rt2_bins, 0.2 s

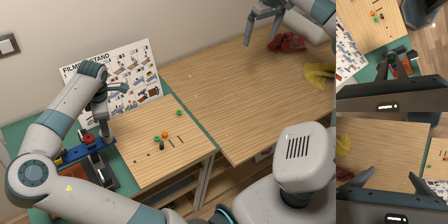R 683 -399 348, 0 0 -100, 0 100 0, 128. L 572 329 267, 0 0 -100, -98 19 0, 24. Camera -92 431 1123, 57 -30 -76, -44 -90 2

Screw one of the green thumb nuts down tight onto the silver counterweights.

0 128 128 128 128 128 128 0 128 128 128 128 128 48 255
